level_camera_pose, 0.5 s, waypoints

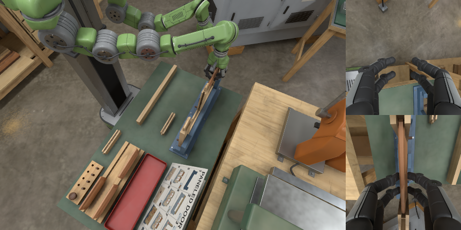R 217 732 566, 4 100 -4, -89 5 46, 9, tips 18 -11 145, 18 13 146, -18 13 146, -18 -12 145. L 225 803 886, 34 94 10, 82 -25 -51, 34, tips 19 25 146, 18 -25 146, -18 -26 147, -18 25 147. Base. Camera 972, 1 91 42, 100 -1 0
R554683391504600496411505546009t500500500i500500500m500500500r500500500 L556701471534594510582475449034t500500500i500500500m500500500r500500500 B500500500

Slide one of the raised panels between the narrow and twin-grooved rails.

R554702391504600496411505546000t500531481i500454463m500454464r500542469 L556701472534594510582475449034
